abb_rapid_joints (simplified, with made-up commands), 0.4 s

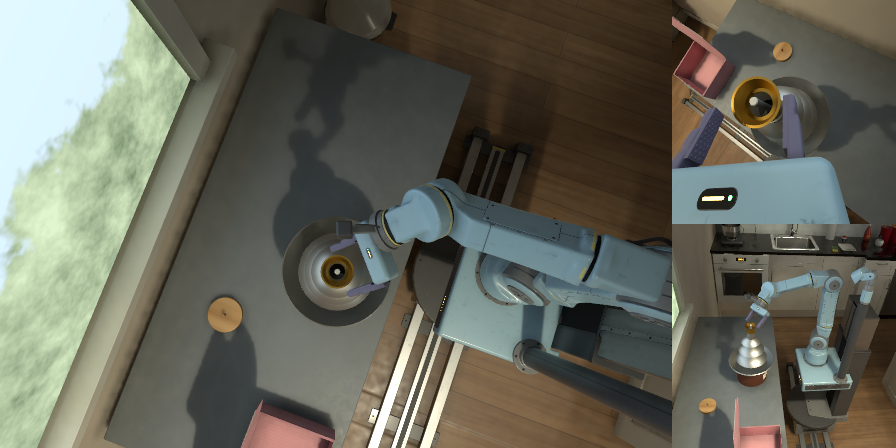R joints 20 -6 19 113 44 48 93, 498 108 1157, 61 53 -59, 65 -76 -1, 72. Torso joints 412. Base. Camera 492 143 1950, 3 -10 -99, -94 -33 0
MoveAbsJ [19.9,-5.7,19.1,112.8,43.9,48.5,93.3], v10, fine, tool0;
g_MoveTo 72.0;
Set_torso [411.5];
Set_base [0.0,0.0,0.0];

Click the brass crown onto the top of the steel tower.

MoveAbsJ [25.5,-12.4,15.0,109.6,36.2,64.7,91.1], v200, fine, tool0;
Set_base [0.1,0.2,0.0];
